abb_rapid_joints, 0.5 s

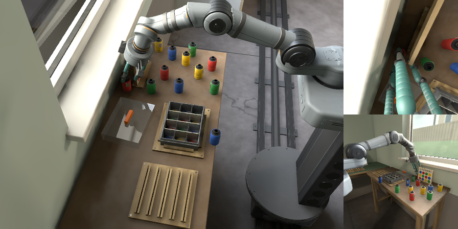R joints -8 4 64 52 -28 53 25, 815 11 92, 34 -15 -93, -45 -89 -2, 48. Torso joints 740. Base. Camera 473 953 1046, 11 -63 -77, -98 -18 1
MoveAbsJ [-8.2,4.3,63.6,51.7,-28.5,53.4,25.0], vmax, fine, tool0;
g_MoveTo 48.4;
Set_torso [740.1];
Set_base [0.0,0.0,0.0];

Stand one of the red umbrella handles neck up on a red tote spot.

MoveAbsJ [-7.6,3.9,67.8,47.4,-28.4,53.6,24.6], vmax, fine, tool0;
Set_base [0.0,0.1,0.0];
